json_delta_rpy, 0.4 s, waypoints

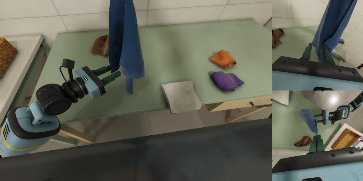R 493 -22 1240, 1 33 -95, -63 74 25, 2. L 485 35 959, 56 -81 -16, -82 -57 1, 36. Base. Head -8 58. Camera 188 -10 1280, 52 -7 -85, -14 -99 0

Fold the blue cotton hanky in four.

{"right": {"position": {"x": 0.3, "y": -0.1, "z": 0.1}, "rotation": {"roll": 0.0, "pitch": 0.0, "yaw": 0.1}, "grip": 0.00}, "left": {"position": {"x": 0.2, "y": 1.4, "z": -0.1}, "grip": 0.00}, "head": {"pan": 0.1, "tilt": -0.1}}
